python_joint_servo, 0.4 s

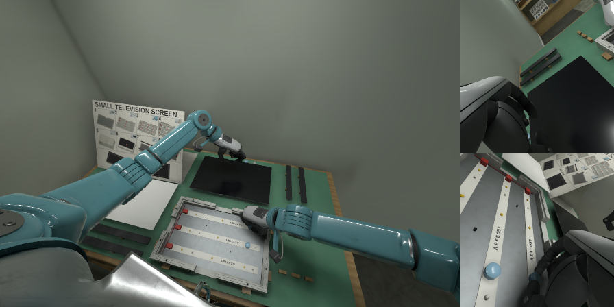R joints 71 15 -108 95 44 -32 29, 376 77 10, 1 5 -100, 30 95 5, 5, tips 18 33 106, 19 59 109, 6 45 62. L joints 47 31 -28 72 74 -76 -54, 555 231 95, 2 -5 -100, -42 91 -6, 11, tips 18 -28 106, 18 -66 108, 6 -43 74. Torso joints 358. Base. Head 25 44. Camera 126 36 598, 65 31 -69, 43 -90 0
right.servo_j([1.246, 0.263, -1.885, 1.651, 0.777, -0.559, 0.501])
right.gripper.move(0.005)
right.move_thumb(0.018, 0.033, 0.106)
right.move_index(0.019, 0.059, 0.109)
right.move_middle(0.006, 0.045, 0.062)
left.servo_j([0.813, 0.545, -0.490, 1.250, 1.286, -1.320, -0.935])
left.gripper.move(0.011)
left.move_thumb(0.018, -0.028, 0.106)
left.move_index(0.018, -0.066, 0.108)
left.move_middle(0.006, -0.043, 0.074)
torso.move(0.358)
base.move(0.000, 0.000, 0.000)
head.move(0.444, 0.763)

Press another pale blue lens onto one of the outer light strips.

right.servo_j([1.249, 0.267, -1.884, 1.655, 0.777, -0.560, 0.501])
right.move_thumb(0.018, 0.032, 0.106)
right.move_index(0.019, 0.060, 0.109)
right.move_middle(0.006, 0.046, 0.062)
left.servo_j([0.679, 0.641, -0.456, 1.469, 1.133, -1.209, -0.647])
left.gripper.move(0.007)
left.move_thumb(0.018, -0.030, 0.106)
left.move_index(0.018, -0.064, 0.108)
left.move_middle(0.006, -0.044, 0.074)
